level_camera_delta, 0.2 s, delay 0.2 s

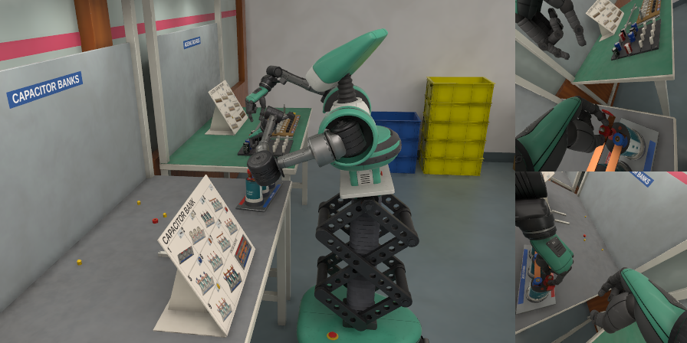R -21 503 1984, -2 100 -1, -86 -2 -50, 17, tips 15 25 124, 15 69 126, 6 44 74, -10 40 66, -21 39 59. L 7 627 1856, 1 100 1, 57 0 -82, 0, tips 4 -38 124, 25 -61 125, 7 -44 70, -9 -41 62, -22 -40 56. Base. Camera 784, -1 36 93, 100 3 0

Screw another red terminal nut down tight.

R500500500500500500501t500500500i500500500m500500500r500500500l500501500 L500500500500500500503t495503500i505497500m500500500r500500500l500500500 B500500500
